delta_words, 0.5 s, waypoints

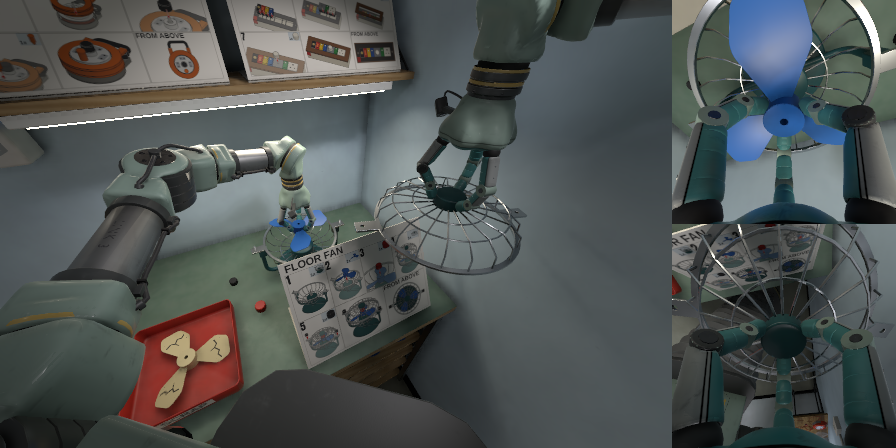R 196 211 320, 1 100 0, 96 -1 -28, 41, tips 0 -29 146, 25 14 145, -25 14 145. L -121 481 548, 0 100 0, -82 0 -57, 37, tips 0 26 146, 23 -13 145, -24 -14 146. Base. Head 13 41. Camera 1541, 0 66 75, 100 0 0

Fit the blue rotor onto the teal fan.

R away 1 tipaway 0 close 15t499528486i468482481m534480477 L down 10 close 15t500482492i478514488m524514487 B500499499 E499500
